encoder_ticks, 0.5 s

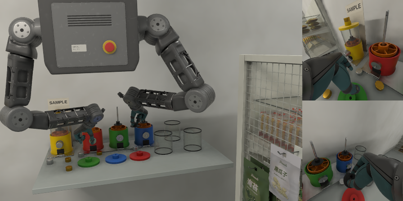R joints -20 33 -38 128 -30 -76 109, 347 -167 183, 31 27 -91, 66 -75 0, 7, tips 15 30 124, 16 60 125, 7 44 63, -10 42 56. L joints -8 16 -52 105 -38 -91 126, 334 98 101, 29 -13 -95, -42 -91 0, 33, tips 14 -13 124, 15 -80 125, 6 -43 74, -10 -40 66. Torso joints 576. Base. Camera -1067 -79 572, 97 -12 -19, -13 -99 -3
1825,2423,1613,3504,1710,1179,3293,7,15,30,124,16,60,125,7,44,63,-10,42,56,1953,2232,1455,3239,1620,1009,3477,33,14,-13,124,15,-80,125,6,-43,74,-10,-40,66,576,0,0,2048

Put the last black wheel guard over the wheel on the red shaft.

2071,2337,1531,3457,1912,1191,3008,0,17,50,118,19,41,118,7,44,63,-10,42,57,1894,2241,1419,3199,1593,1022,3538,34,14,-13,124,15,-81,125,6,-44,74,-10,-40,65,575,0,0,2048
